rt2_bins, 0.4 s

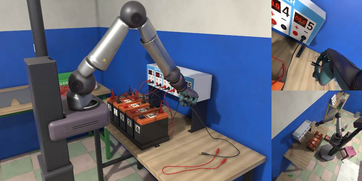R 584 -105 1040, 4 9 -100, 99 -17 3, 0, tips 17 36 105, 19 55 108, 6 45 63, -10 42 56, -22 42 51. Base. Camera -217 -892 1502, 49 81 -32, 85 -53 -2

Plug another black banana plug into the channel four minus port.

0 127 165 157 130 140 59 255 128 128 128 128 128 128 128 128 128 128 128 128 128 128 128 128 128 128
